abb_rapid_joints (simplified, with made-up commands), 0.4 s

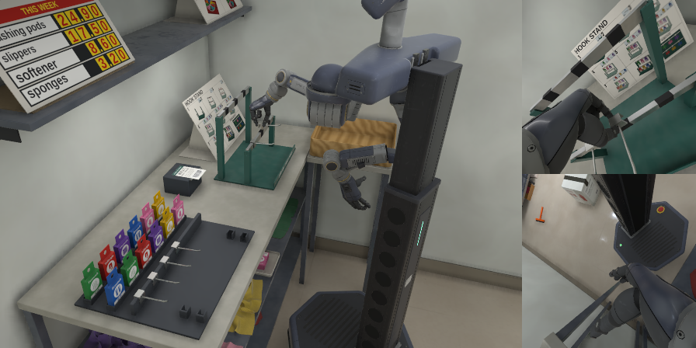R joints -18 -16 -14 90 -15 -109 -73, 147 -230 -22, -10 -90 -43, -49 42 -76, 96, tips 15 -12 123, 21 106 124, 4 106 125, -13 107 122, -28 104 102. L joints -66 72 76 57 -91 -63 41, 585 -63 202, -2 0 -100, -91 -41 2, 6, tips 17 -32 124, 17 -60 126, 6 -45 63, -10 -43 56, -22 -42 51. Torso joints 672. Base. Camera -536 1167 944, 58 -64 -51, -74 -68 1
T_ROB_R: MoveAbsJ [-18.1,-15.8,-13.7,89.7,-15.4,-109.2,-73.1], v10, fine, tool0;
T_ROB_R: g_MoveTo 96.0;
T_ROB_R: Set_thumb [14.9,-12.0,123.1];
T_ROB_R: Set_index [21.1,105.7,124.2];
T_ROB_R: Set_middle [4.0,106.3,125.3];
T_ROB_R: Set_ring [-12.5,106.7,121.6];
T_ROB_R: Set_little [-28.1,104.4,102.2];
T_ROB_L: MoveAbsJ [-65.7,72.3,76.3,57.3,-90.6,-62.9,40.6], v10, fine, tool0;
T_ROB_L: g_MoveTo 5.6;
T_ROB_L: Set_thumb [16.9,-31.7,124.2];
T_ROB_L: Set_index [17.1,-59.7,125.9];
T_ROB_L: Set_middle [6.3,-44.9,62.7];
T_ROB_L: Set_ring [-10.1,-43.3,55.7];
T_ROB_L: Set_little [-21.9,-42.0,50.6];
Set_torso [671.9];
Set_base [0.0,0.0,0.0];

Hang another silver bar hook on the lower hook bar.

T_ROB_L: MoveAbsJ [-66.5,70.7,76.1,57.8,-90.2,-61.3,40.1], v30, fine, tool0;
T_ROB_L: g_MoveTo 0.0;
T_ROB_L: Set_thumb [18.6,-50.7,118.1];
T_ROB_L: Set_index [19.3,-39.3,117.9];
T_ROB_L: Set_middle [6.3,-45.0,62.6];
T_ROB_L: Set_ring [-10.2,-43.5,55.5];
T_ROB_L: Set_little [-21.5,-42.0,50.5];
Set_base [-0.2,0.1,0.0];
